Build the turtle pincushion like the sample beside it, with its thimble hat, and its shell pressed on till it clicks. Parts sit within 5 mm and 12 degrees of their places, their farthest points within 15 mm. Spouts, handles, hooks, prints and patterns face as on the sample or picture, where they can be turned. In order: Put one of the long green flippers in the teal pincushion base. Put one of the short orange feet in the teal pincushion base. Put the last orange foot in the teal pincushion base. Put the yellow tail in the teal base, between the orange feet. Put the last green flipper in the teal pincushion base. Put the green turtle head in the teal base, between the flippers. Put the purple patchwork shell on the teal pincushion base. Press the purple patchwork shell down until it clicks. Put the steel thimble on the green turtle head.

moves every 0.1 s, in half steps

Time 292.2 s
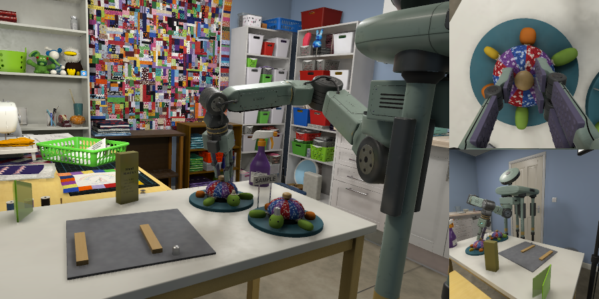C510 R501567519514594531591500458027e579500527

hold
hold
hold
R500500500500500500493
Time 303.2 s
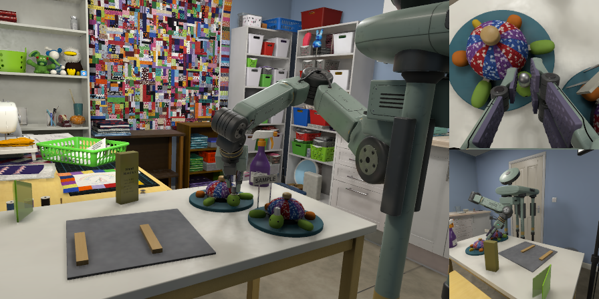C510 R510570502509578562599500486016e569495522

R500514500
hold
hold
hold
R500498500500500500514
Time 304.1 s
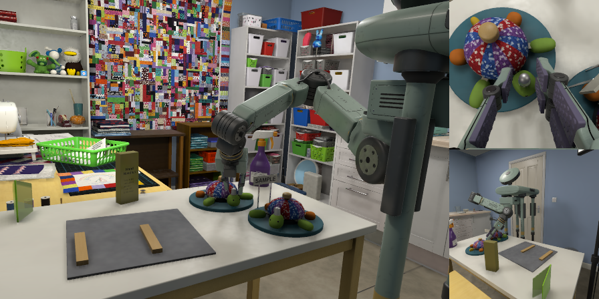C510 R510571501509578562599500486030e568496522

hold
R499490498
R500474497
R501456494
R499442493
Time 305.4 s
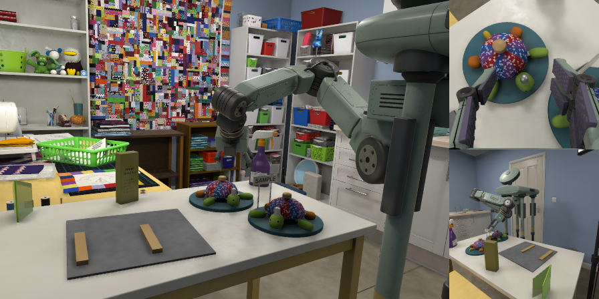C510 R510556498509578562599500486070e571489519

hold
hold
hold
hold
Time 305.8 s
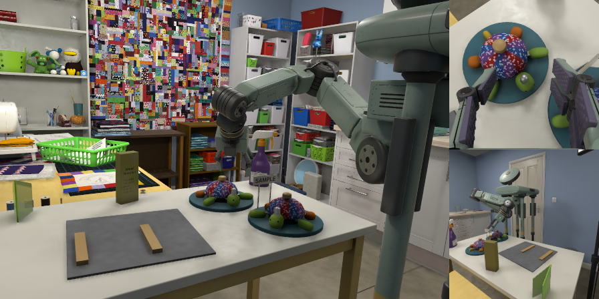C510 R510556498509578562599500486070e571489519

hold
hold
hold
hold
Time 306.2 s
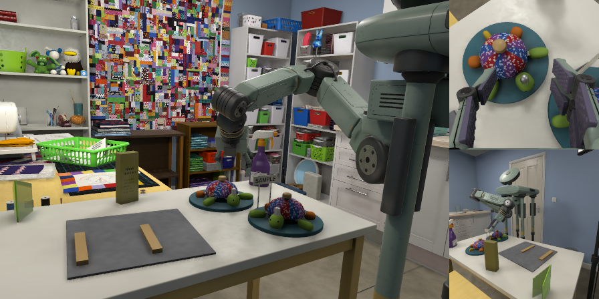C510 R510556498509578562599500486070e571489519

done
